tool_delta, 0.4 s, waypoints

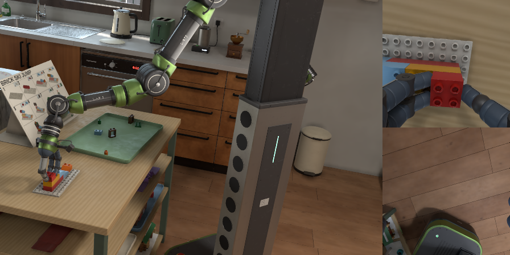R 610 716 2171, 3 100 7, 92 0 -39, 126, tips 0 -75 146, 12 74 147, -12 74 147. L -406 750 1274, 0 100 2, -15 2 -99, 25, tips 0 21 145, 12 -21 146, -12 -21 146. Base. Camera 814, 4 38 93, 99 -12 0

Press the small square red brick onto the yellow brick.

R500500499500500500500 L500500500501501499501t500502500i500498500m500498500 B500500500
